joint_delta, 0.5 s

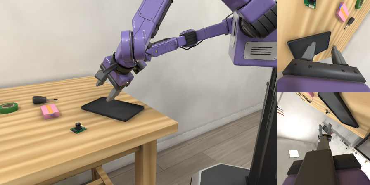R joints 72 -1 89 61 -14 -28 47, 541 259 133, 5 98 -17, -64 -10 -76, 0. L joints 134 10 -38 105 -106 63 -51, 540 429 99, 60 -29 -75, 71 -24 66, 54. Torso joints 703. Camera 220 990 309, 32 -89 -33, -94 -34 0

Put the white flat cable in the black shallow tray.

R496445499435507494499500 L596581537581358678474500
